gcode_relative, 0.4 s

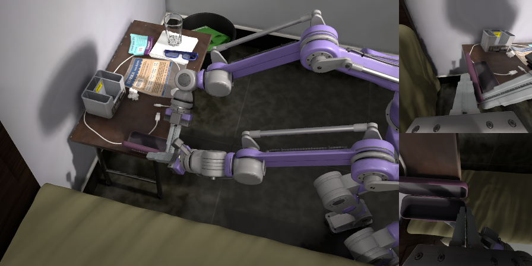R 664 -345 46, 45 58 -68, -80 60 -1, 2. L 724 -341 60, 64 -62 -45, -64 -76 12, 0. Camera 822 387 1194, -19 -55 -81, -95 32 1

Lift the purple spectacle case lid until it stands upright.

T1 G91 G1 X0.5 Y-0.7 Z2.5 A0.0 B0.0 C-0.4 S3.1
T2 G91 G1 X-1.4 Y2.8 Z1.5
